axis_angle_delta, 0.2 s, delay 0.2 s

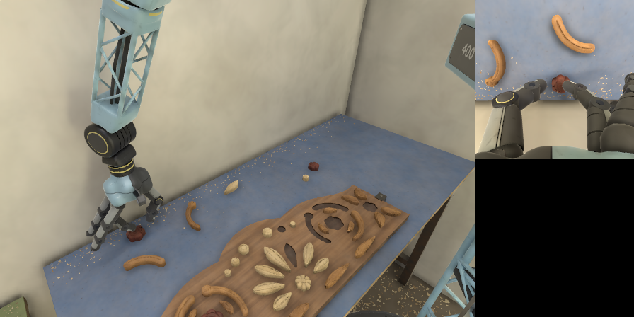R 813 -64 76, -1 0 -100, 67 74 0, 30, tips 0 -28 176, 30 124 157, 0 25 178, -30 122 159. Base. Camera 404 424 661, 19 -80 -56, -98 -21 -4

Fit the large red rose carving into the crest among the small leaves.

position: 2.8 0.0 -2.8; rotation: -0.09 -0.25 0.96 2.8; gripper: 3.0; thumb: 0.0 0.0 0.0; index: 0.0 0.0 0.0; middle: 0.0 0.0 0.0; ring: 0.0 0.4 -0.4
base: 0.0 0.0 0.0
